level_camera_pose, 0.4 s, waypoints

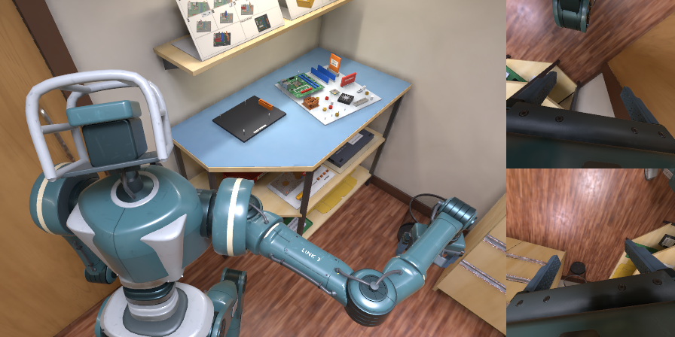R 449 803 411, 0 100 1, -97 0 26, 110. L -455 1027 723, 0 100 0, -99 0 14, 110. Base. Camera 1697, -1 73 68, 100 2 0
R612701353500600501403500526110 L386757431500600500401500514110 B500500500

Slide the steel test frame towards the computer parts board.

B501495513
